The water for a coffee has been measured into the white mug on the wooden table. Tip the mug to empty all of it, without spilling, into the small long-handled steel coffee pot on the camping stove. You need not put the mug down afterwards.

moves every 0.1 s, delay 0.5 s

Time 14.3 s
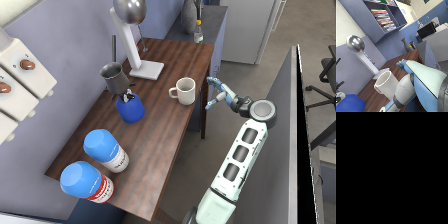C555 R518634363403521515515500599081t512469589i518610590m503611591r489611588l474605569e503667253

R491517518t500503502i500497502m500499501
R486521525t500502502i500497503m500497503r500497503l501498503
R480520528t500503503i500496504m500495504r500495504l501498503
R475515527500500500500t500506505i500492506m500491507r500492507l502495506
R475509520t500510507i500494504m500494504r500495504l501492508
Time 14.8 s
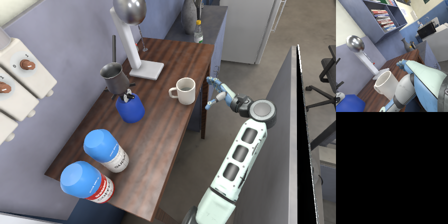C555 R518636365403521515515500599081t512469589i518610590m503611591r489611588l474605570e503668254

R477505513t500509506i500493504m500495504r500495504l501495505
R482502507t500507504i500495503m500495503r500493504l500495504
R487501504t500504502i500496503m500495503l500496503
R493500501t500500501i500497503m500495503
R497499500t500499500l500499501
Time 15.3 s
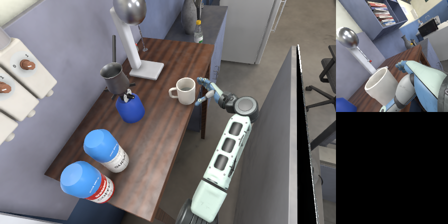C555 R509645377403521515515500599081t512473593i518604595m503605596r489605593l475602574e499672260

R499498499t500501500i500498501
Rt500506502i500490504m500494503r500494503l500495504
Rt500517504i500486505m500492502r500489503l501491506
Rt500503502i500494503m500495502r500495502l500495504
Rt500501501i500499501m500496501r500496501l500496502
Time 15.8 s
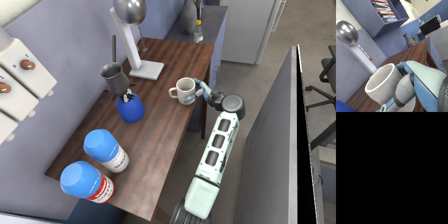C555 R501647381403521515515500599081t512483600i518596601m503596602r490596599l476593582e495668260

Rt500493499i500498500m500493501r500494500l500496502
Rt500494497i500499500m500494500r500494500l500495502
Ri500501500m500495500r500495500l500495502
Rm500495500r500495500l500495502
Ri500501500m500494500r500494500l500494501
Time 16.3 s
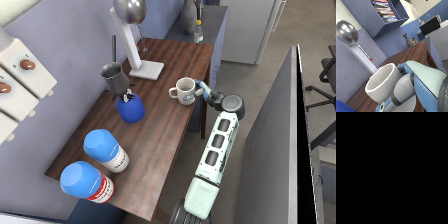C555 R501647381403521515515500599081t512491603i517586605m503589605r490588602l477586587e495668260

Rl499500500
Rm500495500r500495500
Rt500499500m500495500r500495500l499504499
Rt500508502i500496501m500497500r500500501l500504499
Rt501521505i500489503m500495500r500502500l500504499
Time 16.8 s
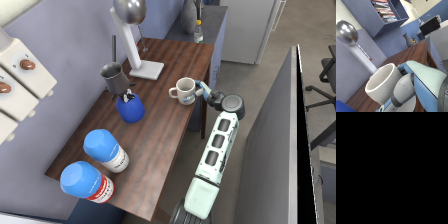C555 R501647381403521515515500599081t512484600i518587605m503581605r490580602l477576591e495668260

Rt501533504i500482503m500492499
Rt501531503i500484502m500491499r500496500l500501500
Rt501530502i499486501m500486498r500495500l500498501
Rt501536502i499481498m500479497l500499500
Rr500495500l500498501
